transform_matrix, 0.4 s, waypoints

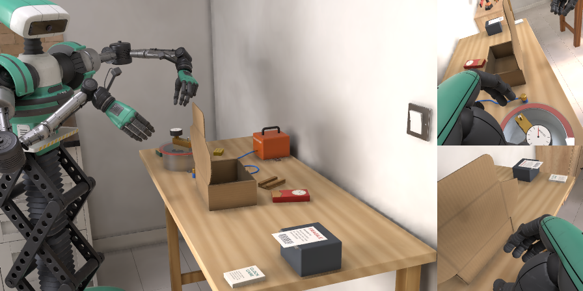R 467 -96 240, 42 55 -72, 75 -66 -6, 38, tips 15 20 124, 21 73 126, 4 74 125, -12 74 122, -28 76 110. L 443 283 248, -17 -34 -92, -68 72 -14, 59, tips 15 -10 124, 23 -84 125, 6 -84 125, -10 -40 66, -21 -39 59. Base. Camera 1157 -1575 659, -28 92 -29, 96 28 -4
right matrix: 0.506 0.751 0.424 0.467 0.517 -0.657 0.549 -0.096 0.691 -0.058 -0.721 0.240; gripper: 0.038; thumb: 0.015 0.020 0.124; index: 0.021 0.073 0.126; middle: 0.004 0.074 0.125; ring: -0.012 0.074 0.122; little: -0.028 0.076 0.110
left matrix: -0.708 -0.685 -0.173 0.443 -0.609 0.716 -0.342 0.283 0.358 -0.136 -0.924 0.248; gripper: 0.059; thumb: 0.015 -0.010 0.124; index: 0.023 -0.084 0.125; middle: 0.006 -0.084 0.125; ring: -0.010 -0.040 0.066; little: -0.021 -0.039 0.059
base: 0.000 0.000 0.000

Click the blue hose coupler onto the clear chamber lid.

right matrix: 0.519 0.730 0.445 0.477 0.583 -0.683 0.440 -0.028 0.625 0.031 -0.780 0.180; thumb: 0.015 0.021 0.124; middle: 0.004 0.073 0.125
left matrix: -0.230 -0.970 0.075 0.452 -0.857 0.165 -0.488 0.300 0.461 -0.177 -0.870 0.266; little: -0.021 -0.039 0.060
